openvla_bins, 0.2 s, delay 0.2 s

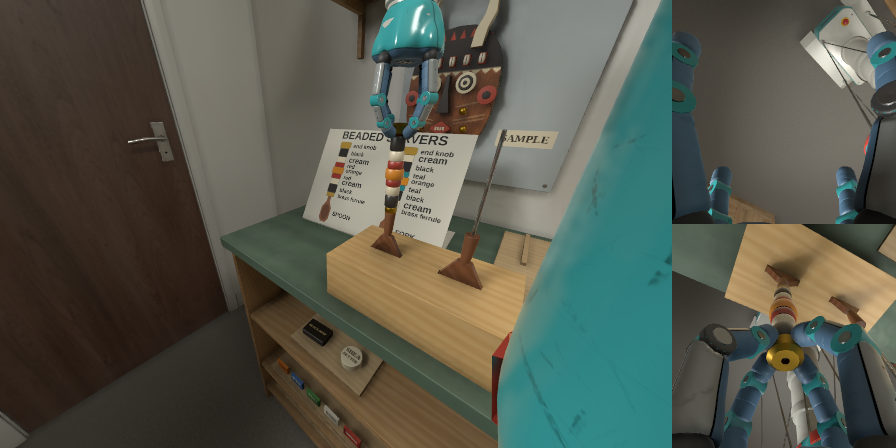R 88 -133 311, 1 90 43, 51 37 -78, 18, tips 0 -15 123, 16 0 123, 0 16 123, -15 0 123. L -390 -169 -41, 0 90 44, 66 -33 67, 126, tips 0 73 123, 73 0 123, 0 -73 123, -73 0 123. Base. Head -49 26. Camera 1104, 0 -90 -44

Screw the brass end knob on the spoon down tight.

129 128 128 128 135 132 6 128 128 128 128 128 128 128 128 128 128 128 128 128 128 128 128 128 128 255 128 128 128 128 128 128 128 128 128 128 128 128 128 128 128 128 128
